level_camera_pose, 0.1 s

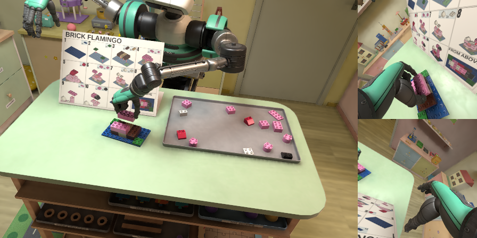R -455 393 964, 0 100 0, -29 0 -96, 96, tips 15 -12 123, 21 106 124, 4 106 125, -13 107 122, -28 104 102. L -149 618 775, 1 100 1, 95 -1 -31, 38, tips 15 -11 124, 14 -83 125, 6 -45 63, -10 -42 56, -22 -42 51. Base. Camera 1499, 5 63 77, 100 -7 0
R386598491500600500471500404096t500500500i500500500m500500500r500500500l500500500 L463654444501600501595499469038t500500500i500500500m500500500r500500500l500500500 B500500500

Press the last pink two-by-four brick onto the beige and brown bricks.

L460656443501600500595499468022t502467492i504534493
